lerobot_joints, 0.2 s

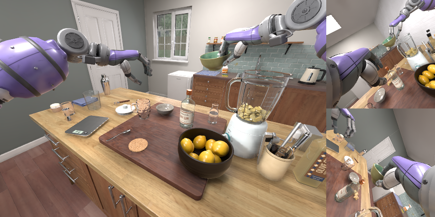R joints 129 48 -76 77 92 -50 -15, 661 -204 432, 57 7 -82, 60 64 48, 0, tips 17 39 124, 20 54 126, 4 52 125, -12 55 122. L joints 118 43 -72 76 117 -47 -27, 635 92 377, 32 -46 -83, -48 67 -56, 34, tips 15 -22 124, 21 -71 125, 4 -71 125, -12 -72 122. Torso joints 469. Head 2 26. Camera 160 3 479, 90 3 -44, 4 -100 0
{"right_j1.pos": 129.3, "right_j2.pos": 48.2, "right_j3.pos": -76.3, "right_j4.pos": 77.5, "right_j5.pos": 91.6, "right_j6.pos": -50.3, "right_j7.pos": -15.4, "right_grip.pos": 0, "right_thumb_x.pos": 16.8, "right_thumb_y.pos": 39.3, "right_thumb_z.pos": 124.4, "right_index_x.pos": 19.9, "right_index_y.pos": 54.4, "right_index_z.pos": 125.8, "right_middle_x.pos": 4.4, "right_middle_y.pos": 51.7, "right_middle_z.pos": 125.1, "right_ring_x.pos": -12.1, "right_ring_y.pos": 55.4, "right_ring_z.pos": 121.5, "left_j1.pos": 118.1, "left_j2.pos": 42.6, "left_j3.pos": -71.8, "left_j4.pos": 75.6, "left_j5.pos": 117.2, "left_j6.pos": -46.8, "left_j7.pos": -26.9, "left_grip.pos": 35, "left_thumb_x.pos": 14.8, "left_thumb_y.pos": -22.5, "left_thumb_z.pos": 124.2, "left_index_x.pos": 21.1, "left_index_y.pos": -71.3, "left_index_z.pos": 125.3, "left_middle_x.pos": 4.2, "left_middle_y.pos": -71.1, "left_middle_z.pos": 125.2, "left_ring_x.pos": -12.2, "left_ring_y.pos": -71.7, "left_ring_z.pos": 121.8, "t1.pos": 468.9, "pan.pos": 2.0, "tilt.pos": 26.0}

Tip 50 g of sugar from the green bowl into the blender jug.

{"right_j1.pos": 131.8, "right_j2.pos": 51.9, "right_j3.pos": -77.9, "right_j4.pos": 79.7, "right_j5.pos": 84.5, "right_j6.pos": -51.0, "right_j7.pos": -14.2, "right_grip.pos": 0, "right_thumb_x.pos": 20.0, "right_thumb_y.pos": 74.4, "right_thumb_z.pos": 105.9, "right_index_x.pos": 19.6, "right_index_y.pos": 31.7, "right_index_z.pos": 114.9, "right_middle_x.pos": 4.6, "right_middle_y.pos": 42.8, "right_middle_z.pos": 120.2, "right_ring_x.pos": -11.6, "right_ring_y.pos": 51.9, "right_ring_z.pos": 119.8, "left_j1.pos": 118.2, "left_j2.pos": 42.7, "left_j3.pos": -71.8, "left_j4.pos": 75.7, "left_j5.pos": 117.1, "left_j6.pos": -46.8, "left_j7.pos": -26.9, "left_grip.pos": 35, "left_thumb_x.pos": 15.0, "left_thumb_y.pos": -22.6, "left_thumb_z.pos": 124.2, "left_index_x.pos": 21.0, "left_index_y.pos": -71.0, "left_index_z.pos": 125.2, "left_middle_x.pos": 4.2, "left_middle_y.pos": -71.2, "left_middle_z.pos": 125.2, "left_ring_x.pos": -12.1, "left_ring_y.pos": -71.5, "left_ring_z.pos": 121.8, "t1.pos": 468.8, "pan.pos": 1.9, "tilt.pos": 26.1}
